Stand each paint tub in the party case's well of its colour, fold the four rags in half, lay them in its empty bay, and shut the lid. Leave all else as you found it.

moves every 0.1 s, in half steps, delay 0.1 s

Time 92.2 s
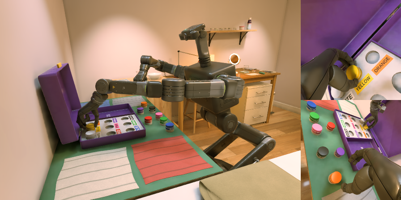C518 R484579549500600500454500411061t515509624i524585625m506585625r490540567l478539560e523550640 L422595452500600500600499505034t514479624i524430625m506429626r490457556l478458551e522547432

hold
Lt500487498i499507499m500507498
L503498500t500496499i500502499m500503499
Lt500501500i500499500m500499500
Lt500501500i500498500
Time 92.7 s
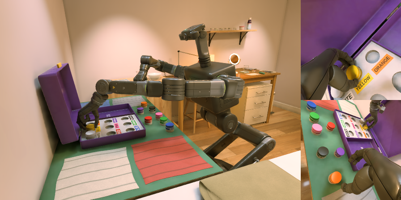C518 R484579549500600500454500411061t515509624i524585625m506585625r490540567l478539560e523550640 L422595452500600500600500505036t514480624i524429625m506429626r490457556l478458551e522547432

Lt500501500i500498500m500498500
Lt500502500i500497500m500497500
Lt500505500i500494500m500493500r500501501l500501501
Lt501506500i500493500m500493500r500501502l501503503
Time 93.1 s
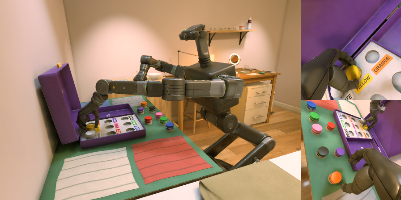C518 R484579549500600500454500411061t515509624i524585625m506585625r490540567l478539560e523550640 L422595452500600500600500505041t514482624i524426625m506426626r490457556l478458551e522547432

Lt501504500m500495499r500502506l500501504
Lt501501500r500501504l501501503
Lm501500499r500503504l501500506
Lr500501505
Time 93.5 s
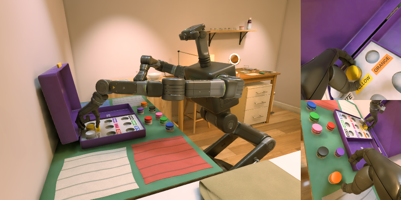C518 R484579549500600500454500411061t515509624i524585625m506585625r490540567l478539560e523550640 L422595452500600500600500505051t515486624i524420625m506420625r490459561l478460554e522547432

hold
Lr500499503l500500502
hold
Lr500500501
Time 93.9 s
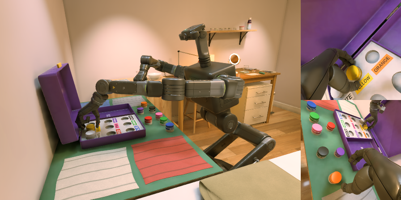C518 R484579549500600500454500411061t515509624i524585625m506585625r490540567l478539560e523550640 L422595452500600500600500505051t515486624i524420625m507420625r490460565l479461560e522547432

L503492500t500506500i500494500m500494500
L503482500
L503468500t500505500
L504454498
L519446505
